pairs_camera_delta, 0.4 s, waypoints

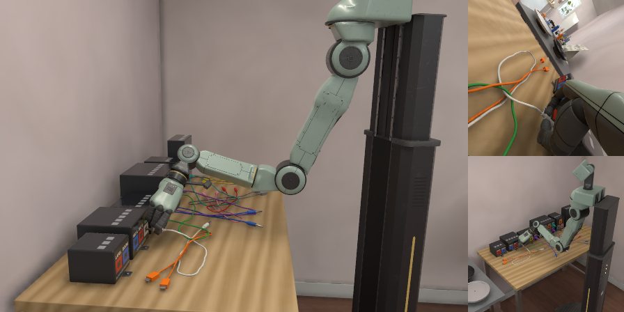R -237 238 1248, -38 91 19, -13 15 -98, 0, tips 22 41 128, 25 68 130, 8 54 76, -13 52 67. Base. Camera 525, 1 -98 -20

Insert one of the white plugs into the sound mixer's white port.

position x=-2 y=-1 z=+0 rotation rx=+0.5 ry=-0.2 rz=+2.0 grip=-1 thumb thumb_x=+2 thumb_y=+10 thumb_z=-4 index index_x=+2 index_y=-8 index_z=-4 middle middle_x=+0 middle_y=+0 middle_z=+0 ring ring_x=+0 ring_y=+0 ring_z=+1 | base forward=+0 left=+0 turn_left=+0.0
